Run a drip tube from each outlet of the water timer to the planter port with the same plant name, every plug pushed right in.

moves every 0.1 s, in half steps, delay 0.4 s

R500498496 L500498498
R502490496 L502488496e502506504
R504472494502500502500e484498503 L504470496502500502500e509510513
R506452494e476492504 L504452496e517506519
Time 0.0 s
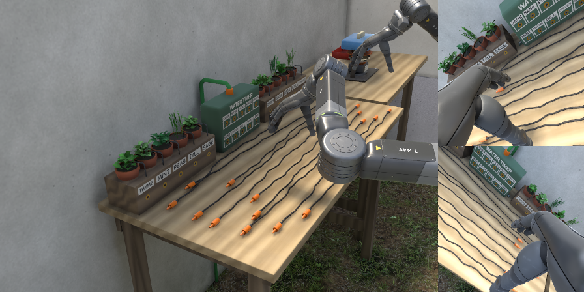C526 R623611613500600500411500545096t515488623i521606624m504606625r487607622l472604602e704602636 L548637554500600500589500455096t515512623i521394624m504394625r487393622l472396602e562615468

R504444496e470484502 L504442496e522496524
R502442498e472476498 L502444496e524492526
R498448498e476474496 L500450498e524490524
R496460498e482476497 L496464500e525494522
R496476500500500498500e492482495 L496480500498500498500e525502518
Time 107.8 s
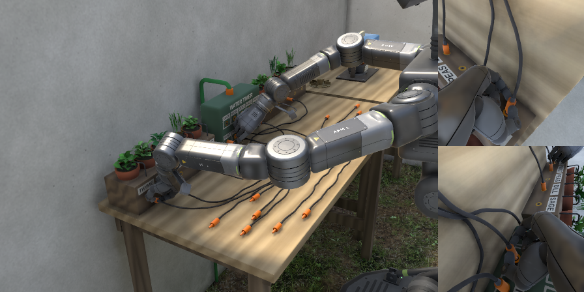C526 R510672615456582537446509416003t518534606i518558608m507545563r490543556l478542551e612602641 L443670517428569506446450432003t518467606i519442608m507455563r490457556l478458551e533618470

Rt499507497i501493496 L500496502t499495498i501507496
Rt500508497i502492496 Lt499494497i501508496m500500499
Rt500509496i502491495m500500499 Lt499493497
Rt500510495i502490494l500500499 Lt499492496i502510495
Ri501490495
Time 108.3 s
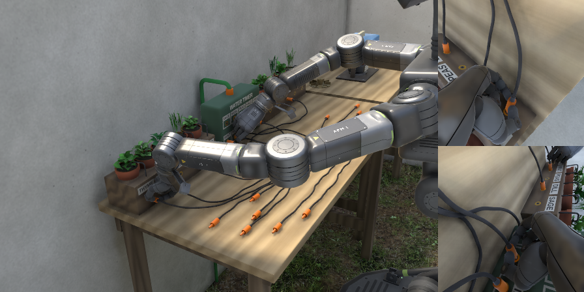C526 R509672615456582537446509416003t518534606i518558608m507545563r490543556l478542551e612603641 L443670518428569506446450432003t518467606i519442607m507455563r490457556l478458551e533618471

hold
hold
hold
hold
hold
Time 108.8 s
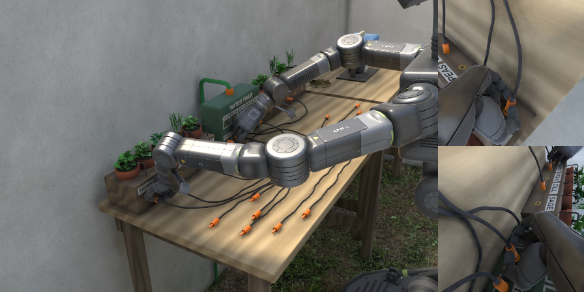C526 R509672615456581537446509416002t518534606i519558608m507545562r490543556l478542551e612603641 L443670518428569506446450432003t518467606i519442607m507455562r490457556l478458551e533618471

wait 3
Rt501512494i503488493m500500501l500500501 Lt499489495i502512493m500500501
Rt502519489i504482488 Lt501482490i504518488r500500501
R500498502t502523486i502479484 L500496504t502478487i505521485
R498498500 L498496506500502500500t502477486i505522484r499500500
R496496506506498506500t504524485i504478483l501500500 L495496508502504502500
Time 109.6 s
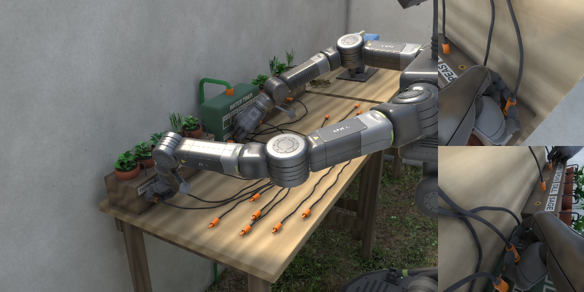C526 R509672615456581537446509416002t518534606i521558608m507545563r490543556l478542551e612603641 L443670518428569506446450432003t518467606i518442607m507455563r490457556l478458551e533618471

R491494509509494513500i504478483m500500499 L493496510502506504500m500500499r500500499
R489494513509494515500 L493496512504506504500
R487494517507496515500 L491494511504506504500
R491496515 L493496510502504502500
L495494510
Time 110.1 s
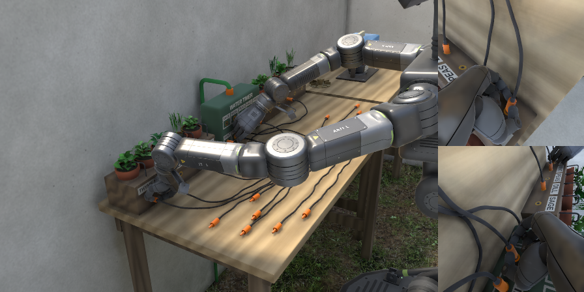C526 R509672615453580538446509416002t518534607i519557609m507545563r490543556l478542551e612603641 L443670518428569508445450433003t519467607i519442607m507455563r489457556l478458551e533618472

L497494508
R499496508 L500494504
hold
hold
hold
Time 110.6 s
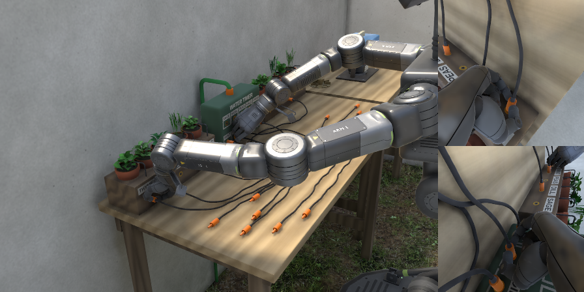C526 R507671616447575540449508415002t521534607i519557608m507545562r490543556l478542551e612603641 L442670519427568511444450434003t520467607i519443607m507455562r490457556l478458551e532618474

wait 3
Rt499513493i502488493 Lt499487493i502512493
Rt499500500i500499500 Lt501500500i500501500
Rt500499500i500501500 Lt500501500i500499500
Rt500498500i500501500 Lt500502500i500498500
Rt500498500i500502500 Lt499503500i500498500
Rt500497500i500503500 Lt499503500i499497500
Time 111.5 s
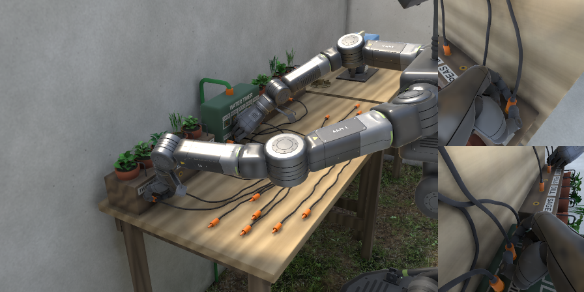C526 R507671616447575540448508415002t521534607i519557608m507545562r490543556l478542551e612603641 L442670519427568511444450434003t520467607i519443607m507455562r490457556l478458551e533618473

Rt499496500i499506499m500499504r500498503l500499503 Lt500503500
Rt498498499i499504499m500499506r500497504l500498504 Lt500501500i500498500
Rt497500500m500500507r500497504l500497506
R502500502t498501500m500500506r500499505l500499508
R504500498m499500505r500500504l500500507 L504498498
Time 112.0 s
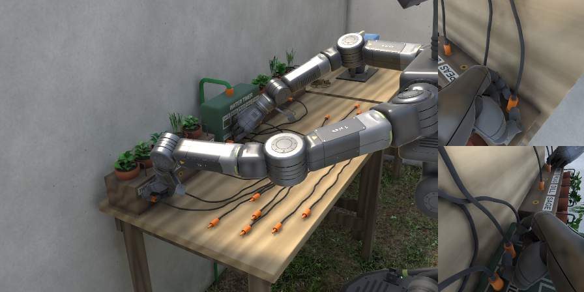C526 R507671616446574540448509415008t521530607i519561609m507545563r490543556l478542551e613603642 L441670519427567511444450434009t520471607i518439608m507455562r490457556l478458551e532618474

R510502495m499500504r500501503l500501507 L510500495500498500500
R515500491500504498500m500500502r500500502 L515500491i500499500m500500501r500500501l500500501
R517500489m500500501e504504504 L517500487t499499500i499498500m500501505r500501502l500500503
R517498487500504500500r500500501l500500499e506510506 L519498489502498502500m500502507r500502506l500501503
R519502487l501499497 L517498489t498499499m500502508r500501504l501502505
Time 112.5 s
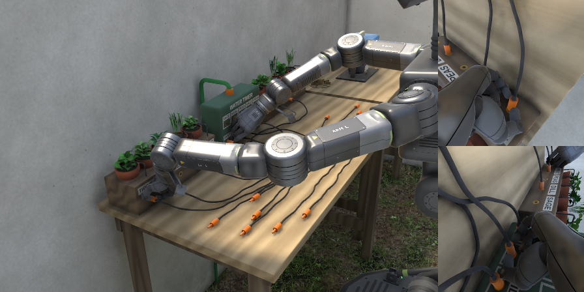C526 R508671616446574540448508415009t518529607i518565608m506544573r490540564l479539561e613603642 L442670519427567511444450434010t520471607i519438608m507455562r490457556l478458551e533618472

R515500489 L513498493m500500506l500501503
Rl500500498 Lm500500504r500502503l500500503
Lr500502503l500500502
L504496500r500501503
Le498492502
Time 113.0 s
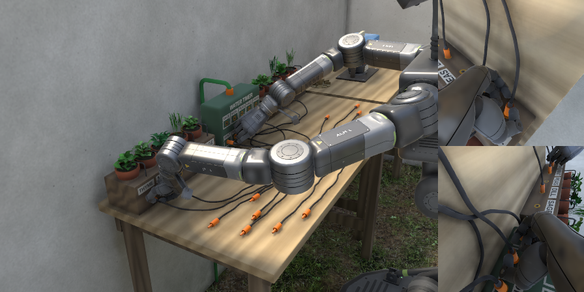C526 R511672613448574541446509416009t518529607i518565608m506543574r490540566l479538561e614603643 L445671516426566510446450432009t518470606i518436608m507457572r490459561l478460556e535619466

Lr500499501l501500501
Lr500499501
Ll500501501
Rt499503500i500497500 Lt500497500i500503500r500500501l500501501
R504496502t500505500i501495500 L502496500t500495500i501505500
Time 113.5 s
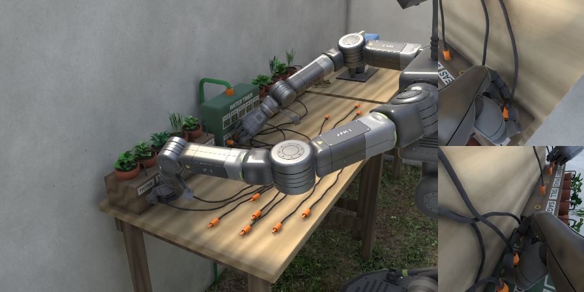C526 R511672613448575541446509416009t518529607i518565608m506543574r490540566l478539560e614603644 L445671516426567510446450432009t518470606i518436608m507457573r490460565l478460558e535618465

R506494504 L500494498
R506494504i500495500 Li501505500
R504494502i500495500 Li500505500
Rt500501500i501495500 Lt500499500i500505500m500500501
R502498500t500502500i501495500 Lt500498500i500503500
R502500500t500503500i501495500 L500498500t500497500i500499500
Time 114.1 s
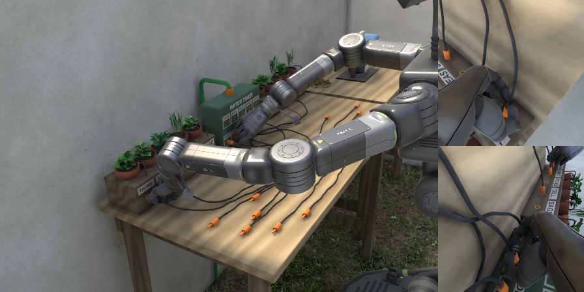C526 R511672614448574541446509416003t518534607i518560608m506543574r490540566l478539560e615603644 L445671516426567510446450432002t518466606i519440608m507457573r490460566l479461560e535618465

R500502500t500499499i500499499 L500498502t500500499i500502499
R496502504t500504497i500495497m500500499r500500499l501500499 L498498506t500496497i501507496m500499498r500500498l500499498
R493502508t500509495i501491494m500500497r500500497l501500497 L495496510t501492495i502511494m500500497r500500497l501500497
R489498511t501512494i502489493 L491496513t501490495i502511494m500500497r500500497l501500497
R487496517m500500497r500500497l501500497 L489494517m500500497r500500497l501499497
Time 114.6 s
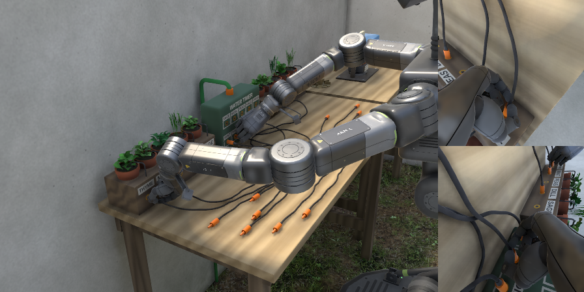C526 R511671614448574541446509416000t518535607i519555609m506543574r490540566l478539560e615603644 L445671516426567510446450432000t518463606i519444608m507457574r490460566l479461560e535618466

R482496523502502502500i502489494m500500497r500500497l501501497 L484494523m500500497r500500497l501500498
R480496525m500500497 L482496525m500500497r500500497l500500498
R480496527m500500497r500500497l500500498 L484496527m500500497r500500497l500500498
R480498527m500500497l500500498 L484498525
Rm500500497r500501497l500500498 L484498525i499509496m500500497r500499497l500499498
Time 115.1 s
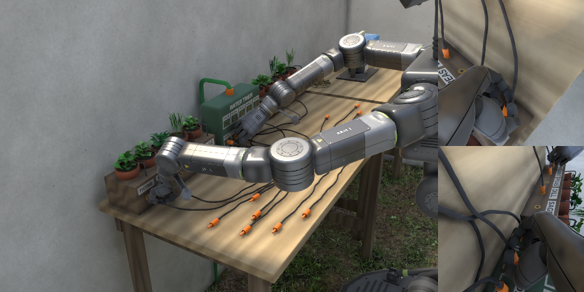C526 R510672614448575541447508416000t520535606i520554607m506544571r490540563l479539557e614604642 L444671516426567510446450432000t519463604i521447606m507457571r490460563l479460556e534618468

R482498527
Rm500501498l500501498 Lm500500497l500499498
Lt498492498i497508497m500499498r499499499
Rm500501498r499501499
R488500521 L488498523500500500500
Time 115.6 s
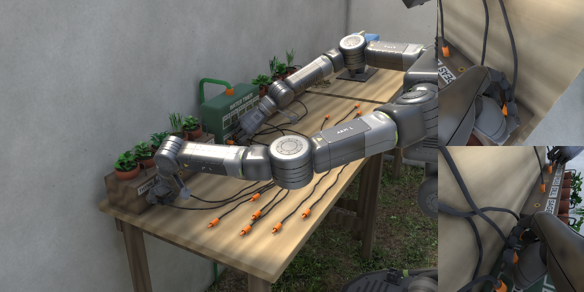C526 R509672615447574541446509416000t521536605i521554607m506544566r490540559l479540553e613604642 L443671516426567509446450432000t520462603i522447606m507457566r491460558l479460553e533618471

R493498516r500501499l500501499e498490498 L490498525m500499499r500498499l500499499
R495498512 L490498527
R497498508
R498498506
R498498506
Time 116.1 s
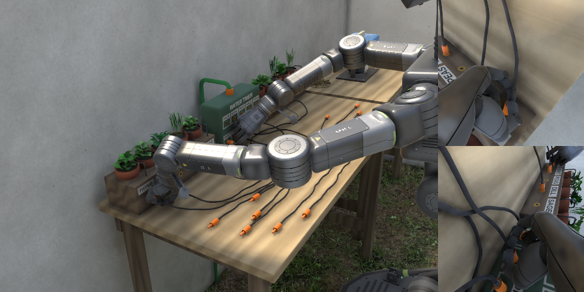C526 R509672615447574541446508416000t521536605i521554607m506545563r490542557l478541551e613604642 L442671517426567510446450432000t522462603i524446607m507456563r490459557l478459551e533618472

hold
hold
R500498504t498510495i500491495m500500501r499501500l500500501 L495498518t497494499i497508496m500500501r500500501l500501501
R502498502t497503498i499498497m500499505r500500503l501498502 L499498512t496500501i495500499m500501505r500501502l501502503
R504496500t497496500i498507499m500499509r500498508l501498505 L502496506t496507503i495492501m500503508r500501505l501502506
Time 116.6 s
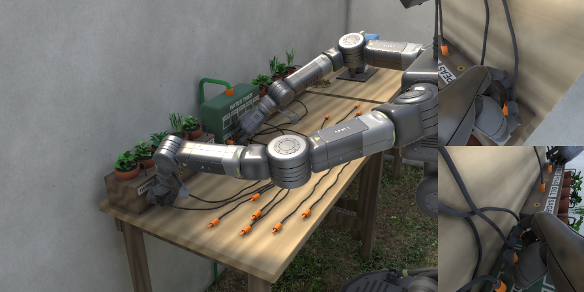C526 R509672614447574542446509416000t521536606i521554608m506545563r490542556l478541551e613603642 L442671517426567509446450432000t522462603i524447606m507455562r490457556l478458550e533618472

R504496498t497493500i498511500m500501507r500499506l501498507 L504492502t498509504i497488501m500501507r500502505
Rt498491501i498511501m500500506r500499503 L506490502t498509504i498487503
R506494496i498506501r500500502l500500503 L508492499t498506502i499494501m500500502r500500502l500500502
R513480491t500498500r500500502l500500502 L513480493t499502499i500499500m499500504r500500502
R519464487t500501500m500500501r500500502 L517464487t500499499r500500502l500500502
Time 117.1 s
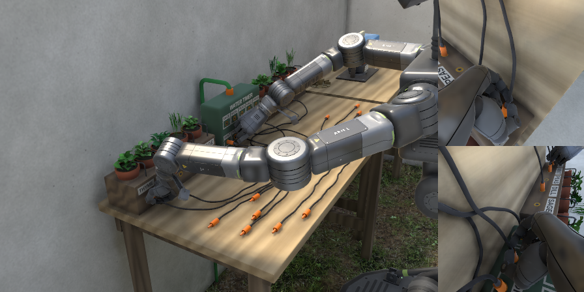C526 R510671615448574542445509417001t519535605i519558607m506544570r490541561l479539555e613603642 L442672518426567510446450433001t519466605i519442606m507457569r490458560l479460555e534618470

R525452490500502500500r500500502 L523454486502496500500r500500502
R530452494500506500500 L527454488504490502500r500500502
R544460507500516500500i500499500 L529462488506480502500l500500501
R557472520500528502500 L531470488510472503500r500501501
R562484532498538502500 L531480490512466503500r500501501l501501501
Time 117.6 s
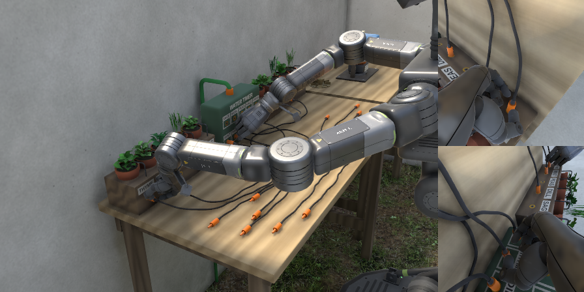C526 R512667613447574542446509417012t517528606i517566608m506544574r490541565l479539560e615601644 L445667516426567510446450432012t517472607i518434608m506457574r490459564l478460558e535617466

R561492538498540504500e538512531 L531486492514462503500
R561494540500542504500 L528492494514462503500
R561494538500542502500 L526496494514462503500
R561496538500542502500 L526496494516462503500
R561496540500540502500 L526496494516462503500
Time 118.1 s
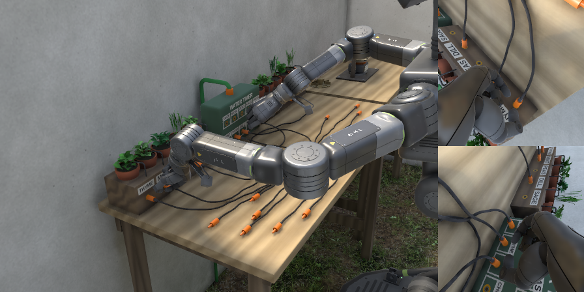C526 R524660617457574552429508430011t517529606i517565608m506544574r490541566l479539560e623598651 L451660512424565498463455419011t517472607i518434608m506457574r490460566l479461560e540614453

R563496543500542502500 L527496492514460503500e516486477
R561496542500542502500 L525494494514460503500e511492485
R561496540500542502500 L525492494514460503500e511492485
R561496540500540502500e517498509 L526496494514462503500e509500489
R561496540500540502500e517498509 L527496492514462503500
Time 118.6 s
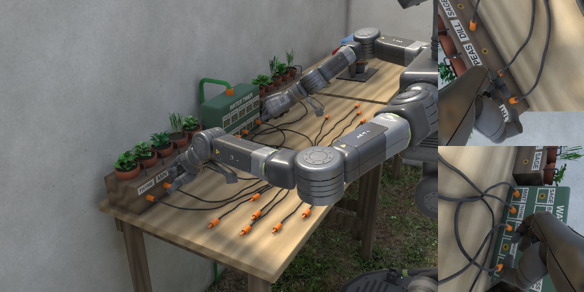C526 R539659627475573563409505458011t517529606i517565608m506544574r490541566l479539560e631601656 L458659510425564481493465407011t517472607i518434608m506457574r490460566l479461560e545613445

R561494542500542502500e517498509 L525496494514462503500
R561496542500542502500e516502507 L525496492514460503500
R563498545500540502500 L527496492514460503500
R567500547500540502500 L527496490514460503500
R573504549500540502500 L527500490514462503500
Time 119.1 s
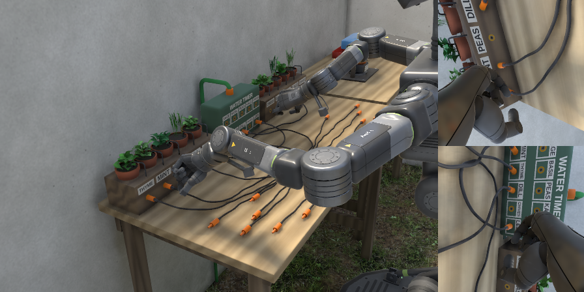C526 R557658639499573568400503496011t517529606i517565608m506544574r490541566l479539560e637602660 L464659507434565464529478407011t517472607i518434608m506457574r490460566l479461560e548611441

R578510554500538502500 L529502492514462503500
R580516556500532502500e557506520 L531504490514462503500
R578520554500524500500e561504518 L533504488514462503500
R577524552500518500500e567506517 L537510487514462503500
R573528547500510500500e571512513 L543520483512464503500
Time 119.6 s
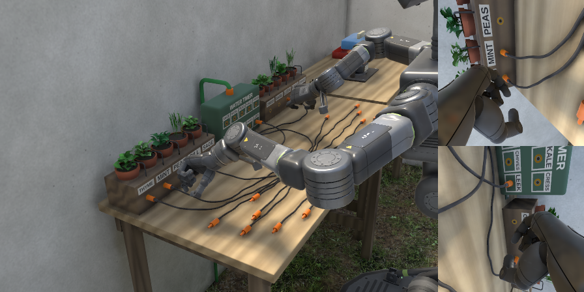C526 R572659650519574564404501528011t517529606i517565608m506544574r490541566l479539560e643603663 L470659504445569452556488418011t517472607i518434608m506457574r490460566l479461560e549612441

R567532545500506500500e573510511 L547532481510468503500
R561532538 L548540479506480502500
R550526532 L541540483
R531514518 L525526490500498500500
hold
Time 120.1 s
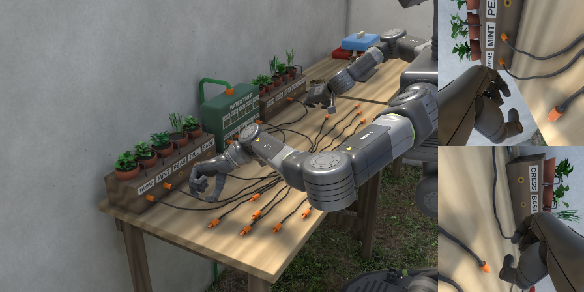C526 R591665662529574560410500543011t517529606i517565608m506544574r490541566l479539560e659605667 L480663501460574446579498439011t517472607i518434608m506457574r490460566l479461560e549614441

hold
hold
L502498500
hold
R502502500 L502500500
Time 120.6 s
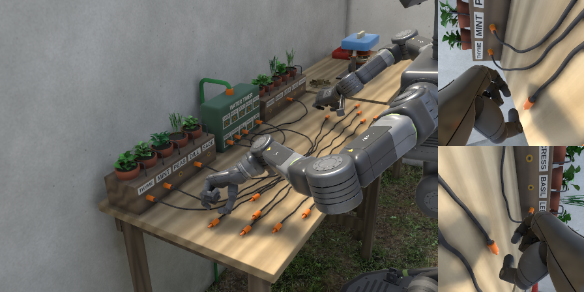C526 R600670668530574560410500544011t517529606i517565608m506544574r490541566l479539560e671607668 L486670498463574444583500444011t517472607i518434608m506457574r490460566l479461560e551614439

R502516500 L502516498500506500500
R500532500 L502532496500510500500
R500538500 L504538494500510500500
R500536500 L504534494500508500500
R502526500 L502524496
R502518500 L502516498500502500500
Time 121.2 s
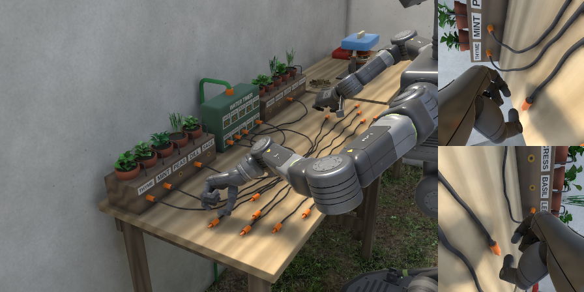C526 R600672668530574560410500544011t517529606i517565608m506544574r490541566l479539560e671608668 L486672498462574445582500442011t517472607i518434608m506457574r490460566l479461560e551614439

L502508502
hold
Li500501500
Lt501500500
hold
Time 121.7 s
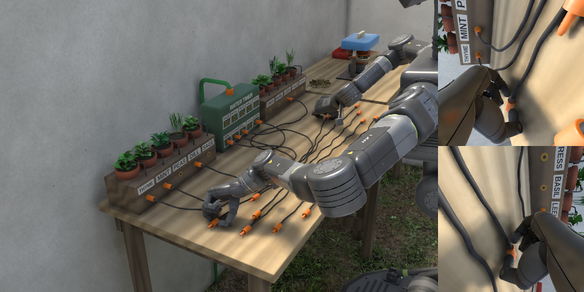C526 R600679668530574560410500544011t517529606i517565608m506544574r490541566l479539560e669612668 L486679497459574447579500439011t517472607i518434608m506457574r490460566l479461560e552615438

Rt501504500i501495500 Lt501495500i500505500
R502502500
Rt500504500i501495500 L502502500
Ri501495500 Li501505500
Rt500502500i501495500
Rt500502500i500495500 Lt501498500i501505500
Rt500499499i500498499 Lt500498500i500505500
Rt501503497i501496497m500500498r500500498l500501498 Lt500501499i500501499
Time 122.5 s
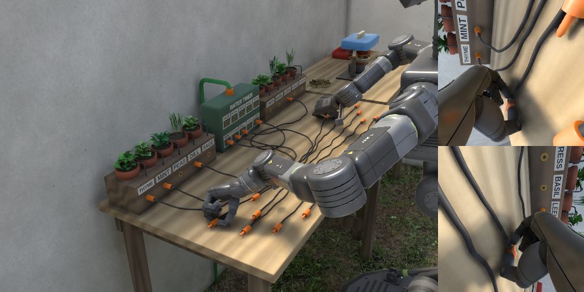C526 R600679668529574560410500544006t518532606i518562608m506544574r490541566l479539560e669612668 L486679497459574447579500439006t517468606i518437608m506457574r490460566l479461560e552616438

Rt501507496i501493496m500500497r500500497l501500497 Lt501497498i501504498m500500498r500500498l500499498
Rt501508496i501492496m500500497r500500497l501500497 Lt501493496i501507496m501500497r500500497l500500497
Rt501508497i502491497m500500497r500500497l501501497 Lt501492496i501508496m501500497r500500497
Ri502491496m500500497r500500497l501500497 Lt501492496i502509496m500500497r500500497l501500497
Rm500500497r500500497l500500498 Lm500500497r500500497
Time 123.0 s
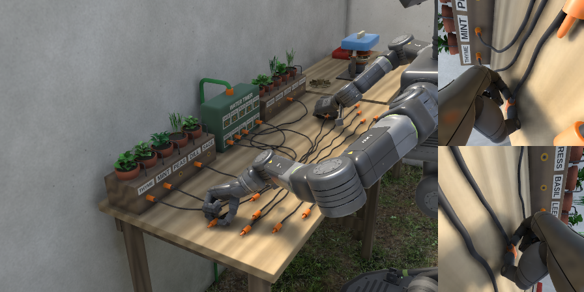C526 R600679668529574560410500544003t517533606i518559607m506544574r490541566l479539559e669612668 L486679497459574447579500439003t517467607i518440608m506457574r490460566l479461560e552616438

Rt500509496i501490495m500500497r500500497l500500498 Lm500500497r500500497l501499498
Lm500500497r500500497l500500498
Rm500500497r500501497l500501498
R502502500 Lm500500497r500499497l500500498
Rt501509496m500500497
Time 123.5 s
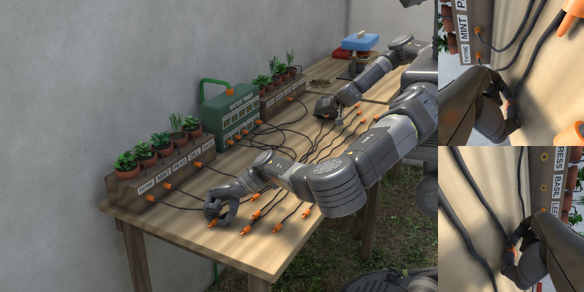C526 R600679668529574560410500544002t518534606i519558608m506544568r490540560l479539555e669612668 L486679497459574447579500439002t518466605i519441607m506457570r490460561l479461556e552616438

Rm500501498r499501499l500501499 Lm500500497l500499498
hold
Lm500499498r499499499l500499499
R502500500 L502500500
R502488500e500490502 L502490500
R502476500e502484502 L502476500t501493497m500499500r500498499l500499500
R500462504500498500500t501508496i502492496r500501499e510478503 L502462504500502500500t501494497i501508496
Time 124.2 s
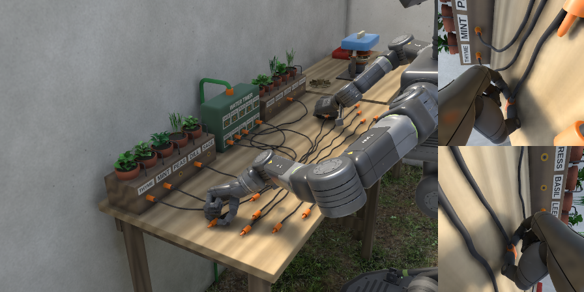C526 R600679668529574560410500544003t517534606i518558608m506545563r490542556l478541551e669612668 L486679497459574447579500439002t518465605i519441607m506456564r491459557l479460552e552616438

R497456508500494498500t500505498i501494497 L501454510500506500500t500497499i500505498
R493458520502484494500t500504498i501495498 L500460524498514500500i500504498
R486466529503476490500 L499466540498522500500t500497499
R482474535503472488500 L498476560498530498500r500500501
R481480537501470488500i501495497 L497480572498536498500m500500501
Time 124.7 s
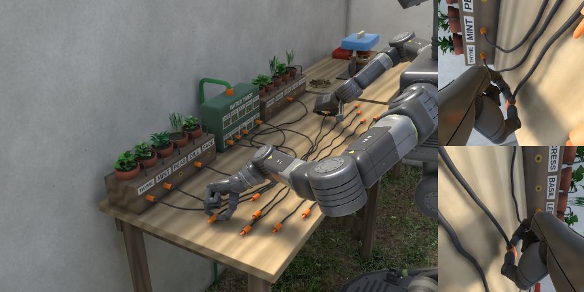C526 R599674668529574560410500543003t518534606i519558608m506545563r490542556l478541551e670609668 L486674498459575448578500438003t518466606i519441608m506455563r490457556l478458551e552614437

R481484539501468488500t500505498i501494497 L498482578498538498500
R483484543501466486500t500506497i501493496 L502480580498540500500
R485482543503464486500t500507497i501492496 L506480583500540500500
R487482547503462486500t501508496i502491495 L512482589498540498500e476504530
R488482549503462486500t501509496 L517484593498540498500
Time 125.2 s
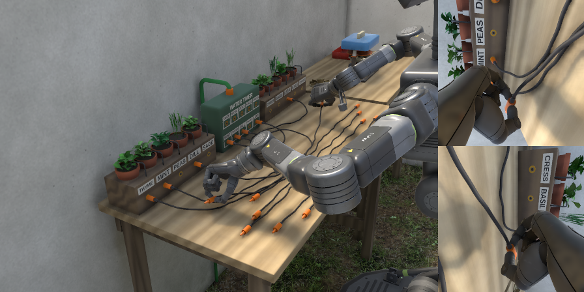C526 R595667676522571567403508523003t518534606i519558608m506545563r490543556l478541551e676604668 L485667511448574457562498422003t518466606i519441608m506455563r490457556l478458551e550614439

R490484549503462484500i502490494 L523484598498540498500
R494484550503464484500e518480497 L527486600498540498500t500496498i500505497m500500499r500500499
R499486548503464486500e514480497 L531486602498538498500t501495498i501506497
R503486548501466486500 L537486605500538498500t501496498i501505497
R505486548501468488500t501508496i502491495 L543488605500536498500t500497499i500504498
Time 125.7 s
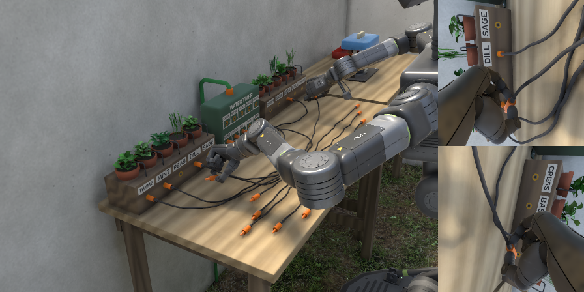C526 R590663689507567574403522489003t518534606i519558608m506545563r490543556l478541551e683600668 L488663537437574478528495404003t518466606i519441608m506455564r490457557l478458551e543617449

R507488547503470488500i501492496 L545488601498532500500i501504498
R511490545503470488500t500504498i500495497 L549490602498532500500e475506572
R513492543503470488500 L547492600498530498500m500500501e477500573
R513488541503472490500 L551492600500528498500e481502577
R515492539503474490500 L553494598500526498500e482504579
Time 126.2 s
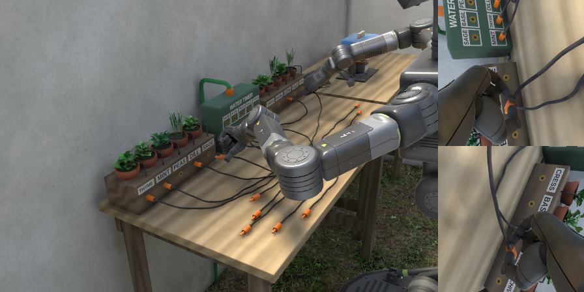C526 R589660700494566575412532465003t518534606i519558608m506545563r490543556l478541551e686597667 L495661561434575496500494400003t518466606i518442608m506455563r490457556l478458551e537620460

R515492539501476490500 L555492598500526500500
R517494537501476490500 L555494596500526500500
R518492535503478490500 L557494596500524500500
R516494529503482492500 L558494592500522498500
R512494525502484494500 L560494592498522498500
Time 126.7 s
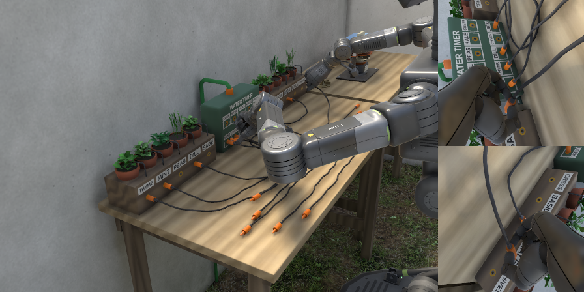C526 R592658711483565574426541447003t518534606i518558608m506545563r490543556l478541551e687595667 L508659587436576511475492403003t518466606i519442608m506455564r490457556l478458551e532621480

R511496517500488496500 L558496590500522498500
R509498517500490496500 L558498592500522500500e514494589
R510510533503484492500 L544510585500518500500
R509522549503478490500 L527524574500514500500t501495498i501505497m500500499
R499538548503482492500 L506540557500510498500i501506497
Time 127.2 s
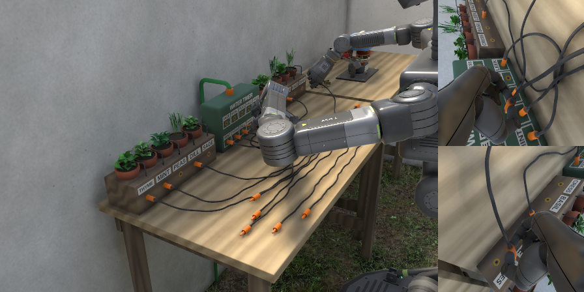C526 R595658720475566571438546436003t518534606i518558608m506545563r490543556l478541551e686597667 L522658612440577522456491411003t518466606i519442608m506455564r490457556l478458551e531622501

R485546537500488496500 L489548539t501493497i501507496
R476546522e444522502 L478550523
R479538515 L479542513t501491496i501508495
R488522505502500500500 L487524507t500494497i501506497
R496508500 Lt500497498i501503498
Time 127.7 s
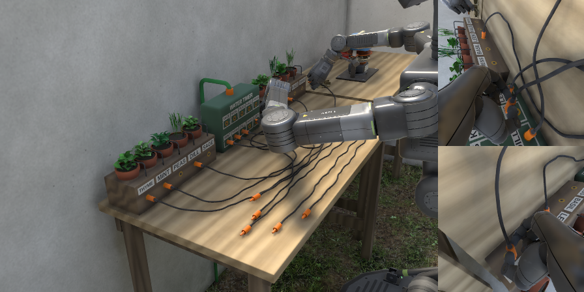C526 R596664730470567568450550429003t518534606i518558608m506545563r490543556l478541551e680600668 L530664632444577529445491417003t518466606i519442608m506455563r490457556l478458551e535623520

hold
Lt500497499
Li500504498m500500501
hold
hold
